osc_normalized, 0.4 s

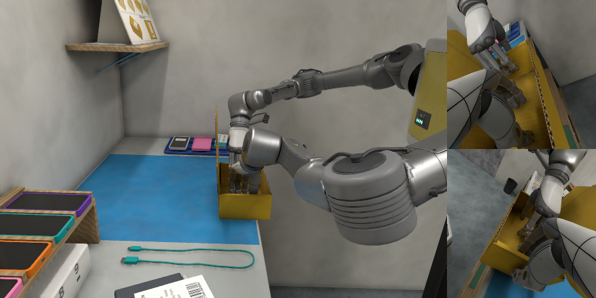R 564 -211 891, 1 2 -100, 10 99 2, 18, tips 16 34 133, 24 67 135, 6 70 135, -11 71 131. L 556 -79 868, 0 0 -100, -28 96 0, 48, tips 13 -17 134, 25 -82 135, 6 -81 135, -11 -84 131. Base. Camera 633 732 1316, -1 -94 -34, -100 0 3

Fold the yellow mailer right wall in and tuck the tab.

[0.002, -0.024, -0.002, -0.050, 0.014, -0.008, 0.95, 0.004, 0.040, -0.014, -0.004, -0.029, -0.010, 0.001, -0.019, -0.005, 0.000, -0.012, -0.005, 0.001, 0.002, 0.000, 0.000, 0.000, 0.000, 0.36, 0.000, 0.000, 0.000, 0.000, 0.000, 0.000, 0.000, 0.000, 0.000, 0.000, 0.000, 0.000, 0.000, 0.000, 0.000]
